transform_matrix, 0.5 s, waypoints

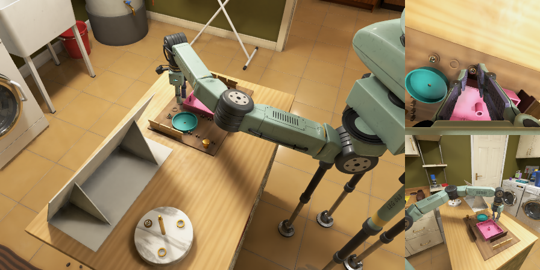R 612 -522 44, 0 0 -100, -45 -89 0, 22. Base. Camera 792 363 861, -19 -62 -76, -96 29 0
matrix: 0.893 -0.449 -0.004 0.612 -0.449 -0.893 -0.001 -0.522 -0.003 0.003 -1.000 0.044; gripper: 0.022
base: 0.000 0.000 0.000

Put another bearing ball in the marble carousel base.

matrix: 0.890 -0.456 0.000 0.612 -0.456 -0.890 0.002 -0.522 -0.002 -0.002 -1.000 0.030
